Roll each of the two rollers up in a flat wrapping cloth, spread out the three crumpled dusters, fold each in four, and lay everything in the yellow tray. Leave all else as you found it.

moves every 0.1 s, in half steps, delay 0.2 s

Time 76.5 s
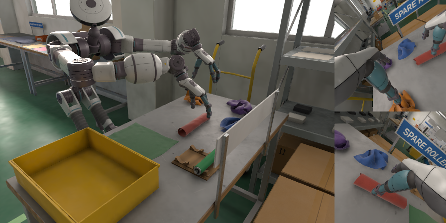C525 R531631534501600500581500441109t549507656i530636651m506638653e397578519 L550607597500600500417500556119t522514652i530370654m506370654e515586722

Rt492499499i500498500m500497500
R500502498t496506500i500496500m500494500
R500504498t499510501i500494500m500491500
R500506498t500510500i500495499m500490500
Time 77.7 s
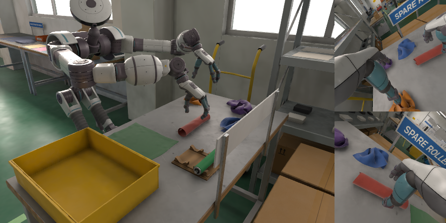C525 R532634533500600500580500440079t522509653i530608655m506608655e397580519 L550607597500600500417500556119t522514652i530370654m506370654e515586722

R500508500t500503500i500498500m500498500
Rt500499500i500499500
R502504500
hold
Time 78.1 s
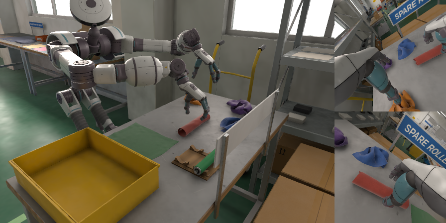C525 R532635532500600500580500440075t522511653i530607655m506607655e397580519 L550607597500600500417500556119t522514652i530370654m506370654e515586722

hold
hold
R500506500
R500514500e500500500
R500524500
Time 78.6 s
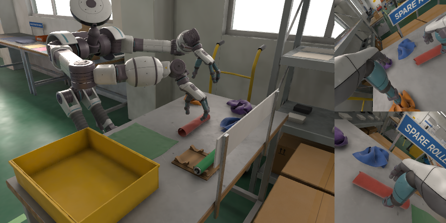C525 R532636532500600500580500440075t522511653i530606655m506606655e398581519 L550607597500600500417500556119t522514652i530370654m506370654e515586722

R500526500
R498534500
R500534500
R500532500
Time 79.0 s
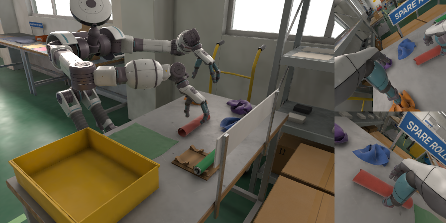C525 R532641533500600500580500440075t522511653i530606655m506606655e398582519 L550607597500600500417500556119t522514652i530370654m506370654e515586722

R500526500
R500518500
R500512500
hold
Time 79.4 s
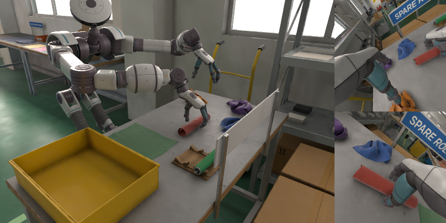C525 R532647532500600500580500440075t522511653i530606655m506606655e398586520 L550607597500600500417500556119t522514652i530370654m506370654e515586722

hold
R500500500
hold
Rt500501500i500499500m500498500
Rt500504500i500495500m500495500
Rm500495500
Rt500504500i500495500m500495500
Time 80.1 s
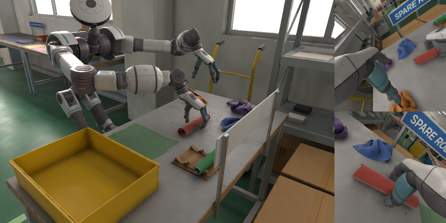C525 R532648532500600500580500440074t522511653i530606655m506605655e398587520 L550607597500600500417500556119t522514652i530370654m506370654e515586722

Rt500504500i500495500m500495500
Rt500504500i500495500m500495500
Rt500504500i500495500m500495500
Rt500504500i500495500m500495500
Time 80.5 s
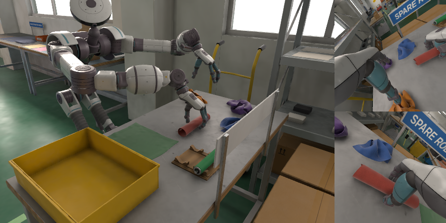C525 R532648532500600500580500440063t522516653i530599655m506599655e398587520 L550607597500600500417500556119t522514652i530370654m506370654e515586722

Rt500504500i500495500m500495500
Rt500504500i500495500m500495500
Rt500504500i500495500m500495500
Rt500504500i500495500m500495500
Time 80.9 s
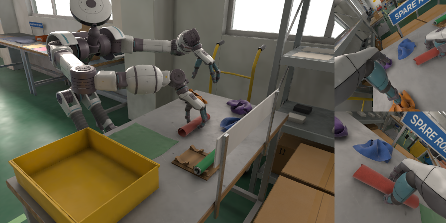C525 R532648532500600500580500440052t522520653i530593655m506592655e398587520 L550607597500600500417500556119t522514652i530370654m506370654e515586722

Rt500505500i500494500m500495500
Rt500505500i500494500m500495500
Rt499505500i500494500m500495500
Rt499505500i500494500m500494500
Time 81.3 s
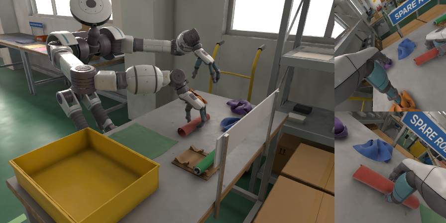C525 R532648532500600500580500440042t522525653i530587655m506587655e398587520 L550607597500600500417500556119t522514652i530370654m506370654e515586722

Rt500503500i500493500m500494500
Rt500502499i500497499m500493499
Rt500510498i500493498m500496498
Rt501520496i500488496m500494497
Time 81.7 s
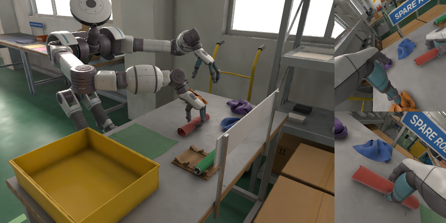C525 R532648532500600500580500440037t521525654i530583656m506582656e398587520 L550607597500600500417500556119t522514652i530370654m506370654e515586722

Rt502529493i500483495m500492496
Rt502531493i500482495m500491497
hold
hold
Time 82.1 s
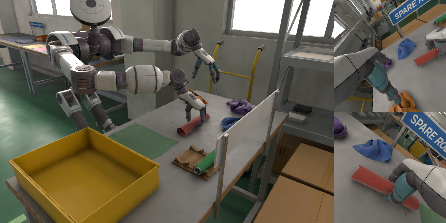C525 R532648533500600500580500440035t522525654i530581655m506580655e398587520 L550607597500600500417500556119t522514652i530370654m506370654e515586722

hold
R500482500e498484498
R500460498e495472495
R495432491e493464493
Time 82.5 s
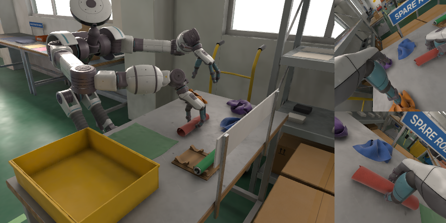C525 R532648533500600500580500440035t522525654i530582655m506581655e398587520 L550607597500600500417500556119t522514652i530370654m506370654e515586722

R484420482e484464488
R468422457e465464477
R452438437e448472469
R446448424e436476465
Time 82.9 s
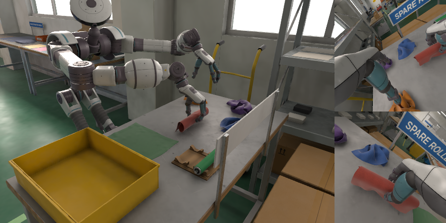C525 R531639531500600500580500440035t521526654i530582655m506581655e396580518 L550607597500600500417500556119t522514652i530370654m506370654e515586722

R444450422e440478470
R444452424e435480471
R444448426e441480476
R442456425500502500500e440484478
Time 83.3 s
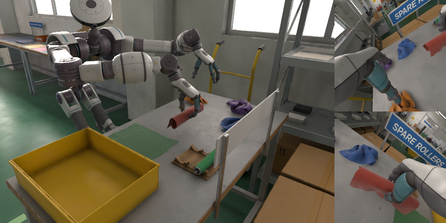C525 R520626516500600500580500440035t521526654i530582655m506581655e384575511 L550607596500600500417500556119t522514652i530370654m506370654e515586722

R444452422e440480480
R442466419m500490496e446488480
R443472415e448494483
R443482413e448496485
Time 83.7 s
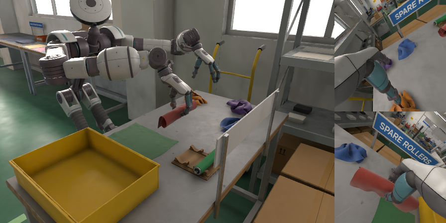C525 R509615500501600500580499440035t521526654i530581655m506581655e372571506 L550607597500600500417500556119t522514652i530370654m506370654e515585722

R444488411e445498488
R442498411500502500500e451506489
R444494410498502498500e453504490
R444502411e455506492
